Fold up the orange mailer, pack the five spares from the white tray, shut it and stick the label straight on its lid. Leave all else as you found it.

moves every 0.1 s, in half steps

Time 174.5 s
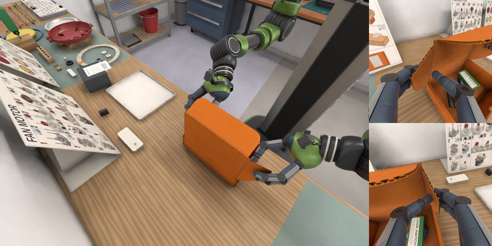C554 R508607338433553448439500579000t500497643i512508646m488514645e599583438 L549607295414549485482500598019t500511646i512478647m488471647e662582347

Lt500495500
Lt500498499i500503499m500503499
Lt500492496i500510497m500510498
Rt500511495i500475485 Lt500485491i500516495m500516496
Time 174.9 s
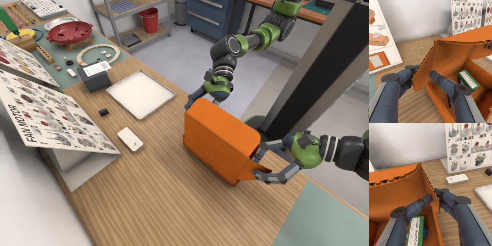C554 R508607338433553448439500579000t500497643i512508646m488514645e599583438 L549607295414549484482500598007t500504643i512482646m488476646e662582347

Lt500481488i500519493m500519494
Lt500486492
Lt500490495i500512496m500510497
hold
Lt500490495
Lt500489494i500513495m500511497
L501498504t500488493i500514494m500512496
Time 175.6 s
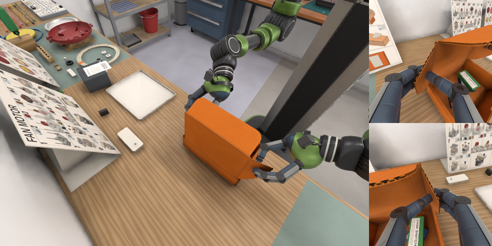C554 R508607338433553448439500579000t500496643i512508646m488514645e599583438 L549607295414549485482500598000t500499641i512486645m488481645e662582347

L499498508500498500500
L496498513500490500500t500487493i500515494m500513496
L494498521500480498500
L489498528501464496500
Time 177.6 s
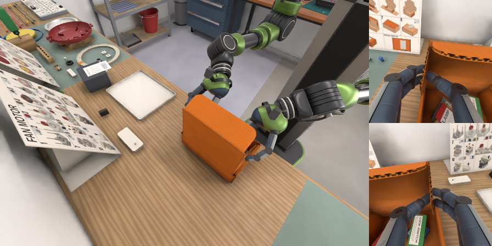C554 R509607340437551442433500574000t500495644i512509646m488511644e600583439 L543606304442552437427500568000t500498641i512484646m488483645e670583356

R514500510500512502500 L481500497500514500500
R514500510500516502500 L481500495500518500500
R514500508500514500500 L483500495500518500500
R512498508500512500500 L486500498500516502500
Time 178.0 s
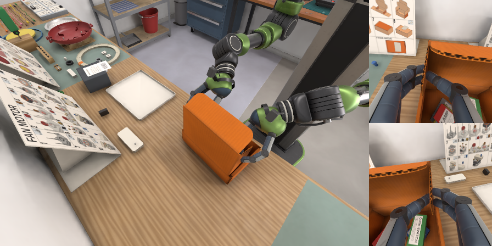C554 R510607342432551447439500579000t500495644i512510646m488511644e602583441 L540606304436551442433501574000t500498641i512484646m488483645e667583355

hold
Lt500488493i500521491m500511496
Rm500498499
hold
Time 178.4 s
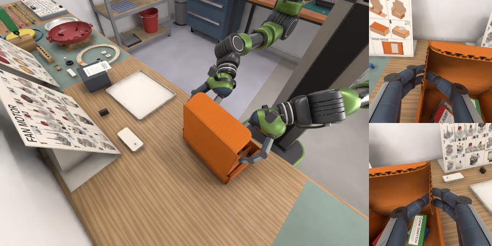C554 R510606343430551449441501581000t500495644i512510646m488511644e604583442 L539606303434551444435500576000t500498641i512484646m488483645e667583354

hold
R509500503t500511495i500477487m500499500 L503500508t500490494i500518492m500509497
R514500508500498502500t500510496i500478488m500501501 L508500513t500492496i500517493m500507498
R519504515497498505500t500509496i500479489m500502501 L516504520497500505500t500493496m500506498
R525510518494498511500t500508496i500480489 L522510523491500510500
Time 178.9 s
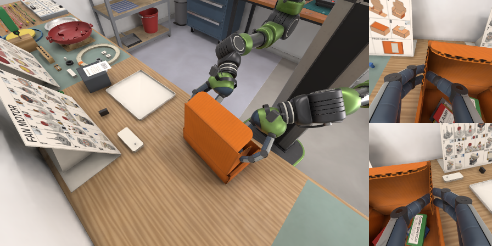C554 R511607343430550449441500581000t500495645i512510646m488512645e605583443 L540607304434550444435500576000t500498642i512484646m488483645e668583355

R530518521489498516500t500507497i500481490m500495497 L527518528486500515500t500494497i500516494m500505499
R535526525485498521500i500480490m500495497 L532524531483502519500
R537534524484498523500 L534530531481502521500i500515494
R535538525484500523500i500480490m500498499 L534536531481502521500
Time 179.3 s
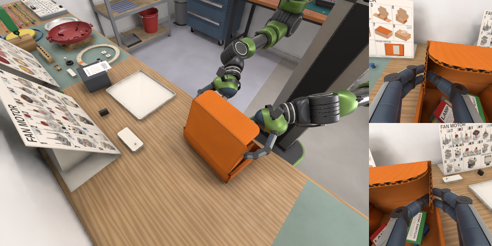C554 R516610347426538445441501580000t500495645i512510646m488510644e611583449 L544609308429538440435500576000t500499642i512484646m488483645e675583357

R534544523484500523500 L533542529481500521500m500504499
R530548521484500523500 L531546527481500521500
R528552520484500523500i500482491 L528550524481500521500m500503499
R523552516486500523500 L525552518483500517500t500494497
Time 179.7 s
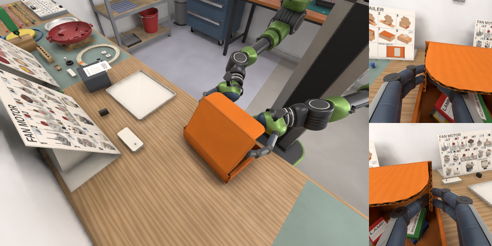C554 R520616350422524442441501581000t500494645i512510645m488510644e615583453 L548615312426523437436499576000t500499642i512483646m488483645e681583359

R516542511 L518542511488500512500
Rm500500501
R504514501499498504500 L504514501496500503500
hold
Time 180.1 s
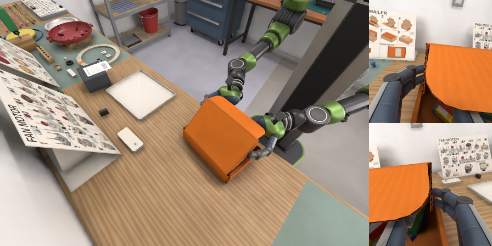C554 R521619352421517442441500581000t500494645i512510645m488510644e616583453 L550618313425517436435500576000t500499643i512484645m488483645e682583359

Rt500508496m500498499 L500504502
hold
hold
Rt500506497i500487494m500499499 L500502500500504500500
R507502503t500502499i500495499m500499500 L502504498500508500500
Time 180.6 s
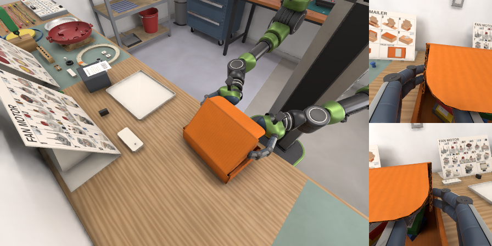C554 R521619352421517441441500580000t500494645i512510645m488510644e616583453 L550618313425517437436500577000t500499643i512484645m488483645e682583359

R531506527500498502500t500499500i500501500m500501500 L506504497500512500500t500493496
R558510557498496502500t500498500i500502500m500503500 L506504497500512498500
R578510588t500497500i500502499m500504500 Li500514495
R579506608500498500500t500495500i500503499m500504500 Lt500492496i500514495m500504499
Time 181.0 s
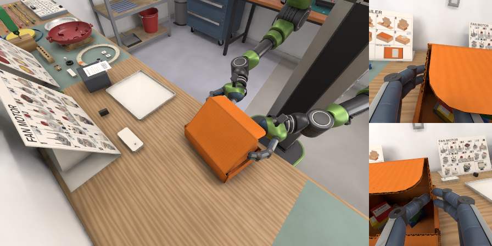C554 R529621360422516440439500580005t500491645i512512645m488513644e622581458 L550619312421517441440500580000t500500643i512485645m488483645e682583360

R563494619505500493500t500484500i500513500m500514501
R539480621512502486500t500479500i500518501m500520502
R517448601520500474500i500513501m500515502 L502502500
R500414571530496462500i500507501m500507501
